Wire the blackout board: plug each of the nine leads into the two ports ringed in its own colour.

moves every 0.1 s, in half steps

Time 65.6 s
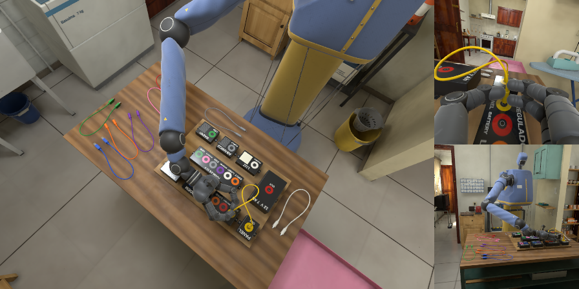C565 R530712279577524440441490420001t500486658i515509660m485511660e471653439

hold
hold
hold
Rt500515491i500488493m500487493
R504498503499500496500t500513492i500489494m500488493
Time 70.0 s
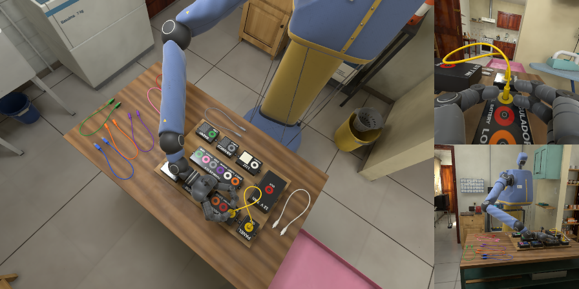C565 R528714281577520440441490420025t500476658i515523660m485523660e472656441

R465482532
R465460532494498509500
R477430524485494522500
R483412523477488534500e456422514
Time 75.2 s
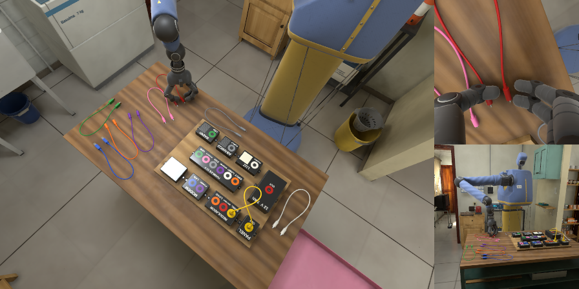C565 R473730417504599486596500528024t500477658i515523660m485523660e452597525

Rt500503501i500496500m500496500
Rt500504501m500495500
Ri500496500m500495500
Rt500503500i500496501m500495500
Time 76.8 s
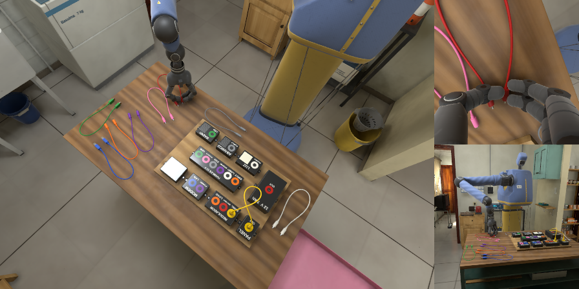C565 R473730417504599486596500528004t500485658i515511659m485512660e452597525

hold
R504482501
R502458500498500502500
R498416498489504502500
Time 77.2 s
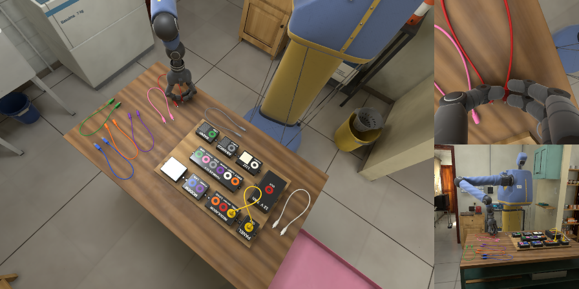C565 R473727417504599485596500528004t500485658i515511659m485512660e452596527

R496382499481512502500
R491358496474532499500t500504498i500498499m500495498
R483346492469554494500
R478342487465572483500t500505497i500497498e553468611
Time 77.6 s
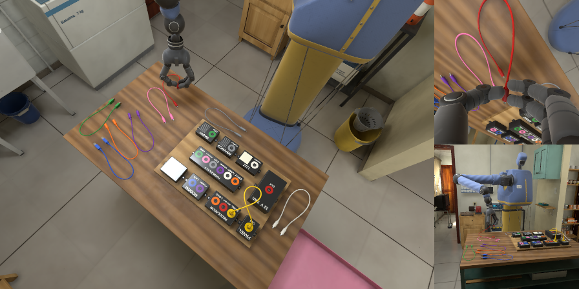C565 R471703416500596471599504511004t500485659i515510659m485512660e460588546

R475340485462584474500e558476606
R475340485462588464500t500507496i500496498m500494497e558484597
R475344491464584458500e556494587
R479346494463578452500m500493497e557502583
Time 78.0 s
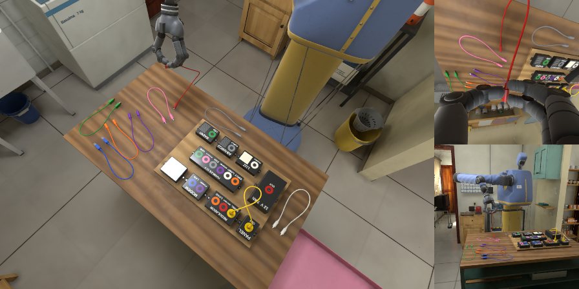C565 R464666412493585447583475449003t500485659i515510659m485512660e471584565

R482352496464574448500e553504572
R485378501468572445500t500509495i500495497m500492496e544510556
R485400503473570443500e536510544
R487420503477566444500i500494497m500491495e530510533
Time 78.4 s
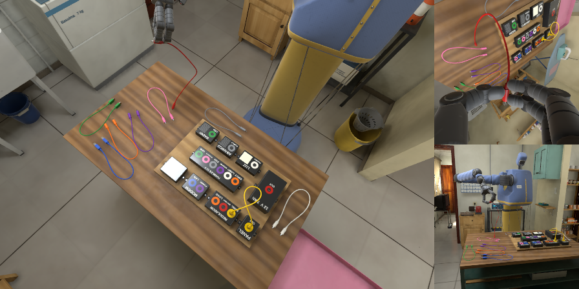C565 R460640412491574433531438428003t500485659i515510659m485512661e479586576

R493432503480558447500e521514527
R505434497482538460500t500510494i500493497m500490495
R517424489483520472500
R532416482484500487500t500511493i500493496m500489494
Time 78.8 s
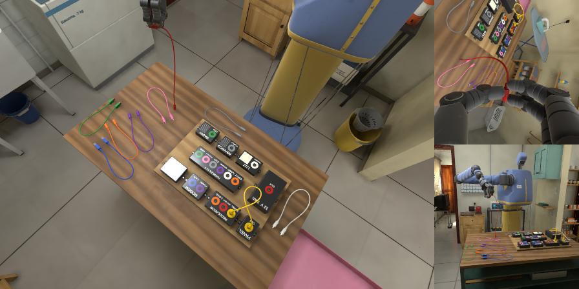C565 R460625411492567427487426434003t500485659i515510660m485512661e482588580

R546408473485486495500
R561426461489478496500t500512493i500492495m500488494e484510480
R573452454493472494500e474510466
R583478443496468491500t500513492i500491495m500488493
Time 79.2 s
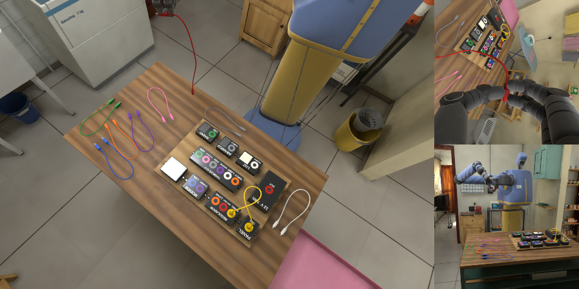C565 R472610404505561421493422438003t500485659i515510660m485512661e477589574

R594492438498466487500
R612498429500464488500t500514491i500491494m500487492
R626498424500460490500
R636498415500458490500
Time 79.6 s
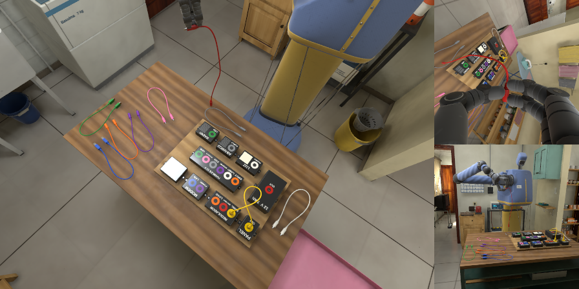C565 R495610389530560426503422438003t500485659i515510660m485512661e466587558

R644498413500458490500t500515490i500490494m500486492
R644498413499460494500
R643498417497462495500t500516489i500489493m500485491
R643496421495466497500e459496359
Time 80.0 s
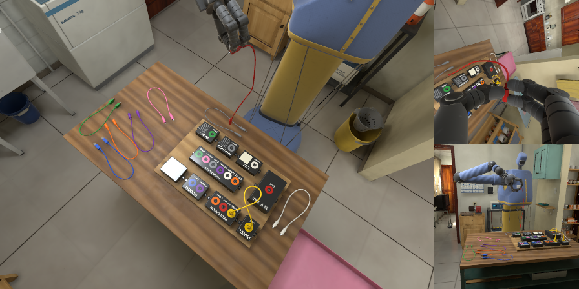C565 R526610371553558438517421441003t500485659i515510660m485512661e452586527

R638498426495472497500e466490367
R637496428492476498500t500517488i500488492m500484490
R635498430492480500500
R635498430489482502500
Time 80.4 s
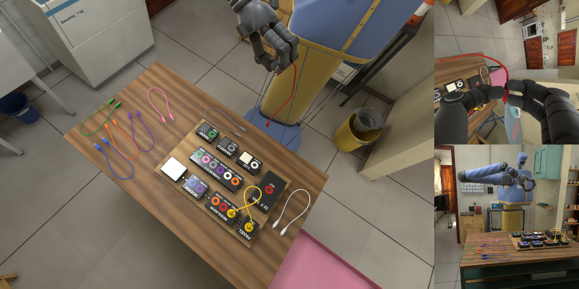C565 R551610357563556446526419447003t500485659i515510660m485512661e446584494

R635498428487486502500t500519488i500487492m500483490e501498355
R635498428485492501500
R637496428484494501500
R635496430484496499500e529512357
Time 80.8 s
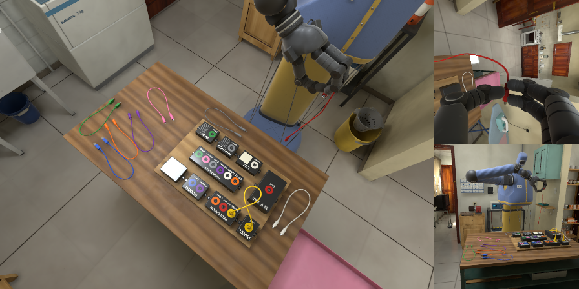C565 R583610340568551448532415458003t500486659i515510660m485512661e449584460

R630498431488498498500e535510360
R619498437491500496500e544508372
R610508441497498495500
R597520446503496495500
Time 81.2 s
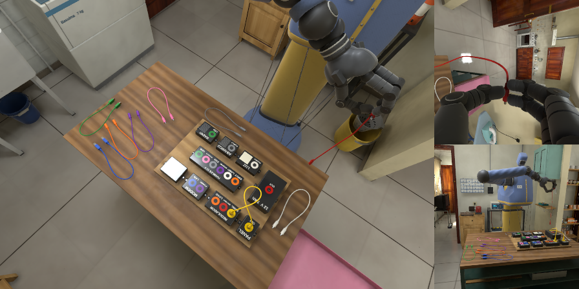C565 R609610326571547447531412464002t500486659i515510660m485512661e458584429

R579546453509496494500
R568576457516498493500e539546428
R555604462522500494500e537554440
R543620468523502497500e535562450
